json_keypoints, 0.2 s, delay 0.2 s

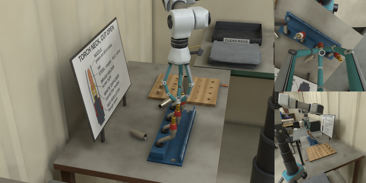R 422 -54 199, 0 3 -100, 47 88 3, 14, tips 0 -9 199, 15 9 200, -13 8 199. Base. Camera 831 1052 869, -20 -86 -48, -97 24 -2
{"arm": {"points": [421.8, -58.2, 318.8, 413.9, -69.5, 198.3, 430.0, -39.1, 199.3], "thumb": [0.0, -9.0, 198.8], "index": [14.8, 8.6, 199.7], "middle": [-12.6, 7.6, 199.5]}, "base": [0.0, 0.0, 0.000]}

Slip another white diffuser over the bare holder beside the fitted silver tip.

{"arm": {"points": [422.0, -60.2, 315.5, 417.4, -65.0, 195.3, 427.0, -47.0, 195.9], "thumb": [0.0, -1.8, 196.5], "index": [-2.1, 1.5, 193.7], "middle": [3.0, 1.1, 193.6]}, "base": [-0.1, 0.0, 0.000]}
